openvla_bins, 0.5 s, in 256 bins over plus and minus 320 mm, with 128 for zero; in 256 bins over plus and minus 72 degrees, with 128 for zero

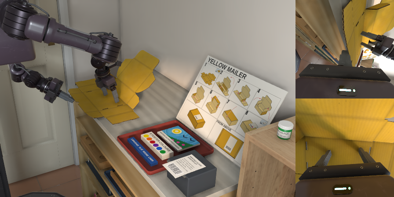R -178 -10 1696, 21 80 57, 62 34 -71, 90. L -368 7 1706, 87 47 12, 47 -77 -43, 0. Base. Camera 748, 0 -90 -44

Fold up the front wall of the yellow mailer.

128 128 128 128 128 128 209 142 107 125 128 128 128 0 128 128 128
